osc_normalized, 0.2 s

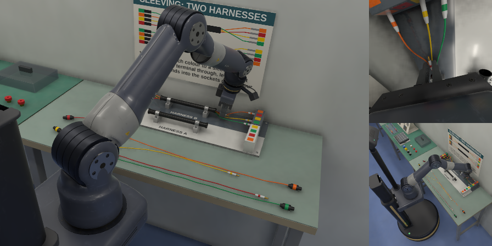R 660 -114 33, 16 19 -97, -97 -14 -19, 10. Base. Camera -381 -430 691, 76 34 -55, 44 -89 6

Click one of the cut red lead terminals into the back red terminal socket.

[0.000, 0.000, 0.000, 0.010, 0.007, -0.003, 0.82, 0.000, 0.000, 0.000]
